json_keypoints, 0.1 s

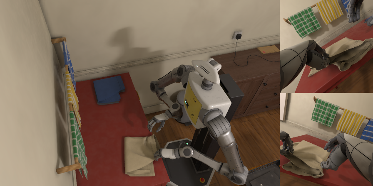R 356 -27 912, 47 33 -82, 87 -3 49, 46, tips 14 20 134, 25 82 135, 6 82 135, -11 82 131. L 375 144 840, 47 -20 -86, -86 14 -50, 0, tips 19 -52 131, 26 -62 137, 5 -59 135, -11 -53 131. Base. Camera 672 841 2328, -15 -66 -74, -97 22 0
{"right": {"points": [298.9, -67.0, 1010.0, 327.3, -26.3, 896.0, 384.4, -28.2, 928.5], "thumb": [13.5, 19.9, 133.9], "index": [24.6, 81.8, 135.1], "middle": [6.4, 81.9, 135.0], "ring": [-11.2, 82.4, 131.2]}, "left": {"points": [319.3, 167.8, 943.6, 366.9, 145.3, 835.3, 384.0, 142.5, 845.2], "thumb": [19.1, -52.2, 131.1], "index": [26.3, -62.3, 137.1], "middle": [5.5, -58.6, 134.8], "ring": [-11.3, -53.1, 131.2]}, "base": [0.0, 0.0, 0.000]}

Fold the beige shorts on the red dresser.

{"right": {"points": [299.0, -66.9, 1010.1, 327.5, -26.2, 896.0, 384.4, -28.2, 928.3], "thumb": [13.8, 19.6, 133.9], "index": [24.6, 81.9, 135.1], "middle": [6.4, 82.0, 135.0], "ring": [-11.2, 82.5, 131.1]}, "left": {"points": [312.8, 169.1, 943.3, 360.4, 146.6, 835.1, 377.5, 143.8, 845.0], "thumb": [22.1, -79.2, 115.9], "index": [20.3, -34.7, 124.5], "middle": [5.5, -49.0, 129.9], "ring": [-11.3, -52.6, 131.2]}, "base": [-0.1, 0.0, 0.000]}
